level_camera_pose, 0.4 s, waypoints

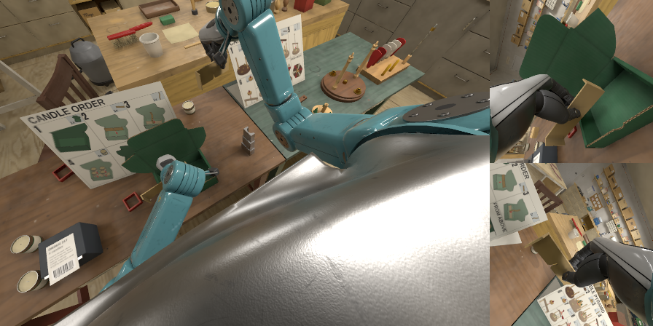R -71 297 481, 8 96 28, -75 -13 65, 0, tips 15 40 124, 21 53 125, 4 54 125. L -238 508 209, -28 96 -7, 63 13 -77, 0, tips 15 -41 124, 22 -54 125, 4 -54 125. Base. Camera 648, 0 89 46, 100 0 0
R482574370508596528425487565000t500500500i500500500m500500500 L440627302472596493563513423000t500500500i500500500m500500500 B500500500

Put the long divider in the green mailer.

R482574370508596528425487565001t501513495i499490496m499495498 L446629318472596493562513423000t502487495i499508497m500503498
